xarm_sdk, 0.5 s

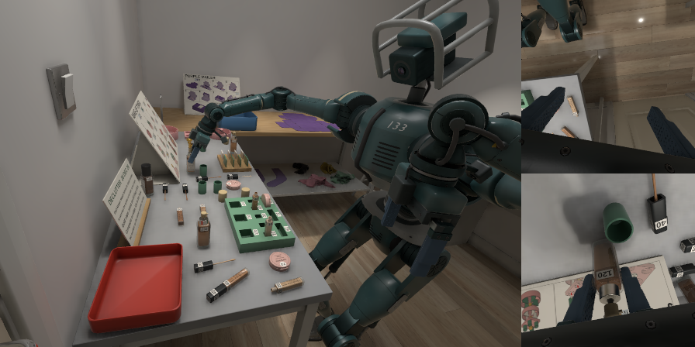R 602 -436 867, 42 -1 -91, 2 100 0, 34. L 310 330 1037, 0 0 -100, 34 94 0, 110. Base. Camera 669 584 1305, -31 -85 -43, -95 29 11
right.set_servo_cartesian([601.9, -435.9, 867.4, -179.7, 25.0, 179.2])
right.set_gripper_position(261)
left.set_servo_cartesian([309.6, 330.2, 1037.4, -179.9, 0.0, 160.0])
left.set_gripper_position(850)
base.move(0.0, 0.0, 0.0)

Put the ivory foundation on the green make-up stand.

right.set_servo_cartesian([602.0, -435.8, 909.8, -179.7, 25.1, 179.3])
right.set_gripper_position(207)
left.set_servo_cartesian([309.6, 330.3, 1037.5, -180.0, 0.0, 160.1])
base.move(0.0, -0.2, 0.0)
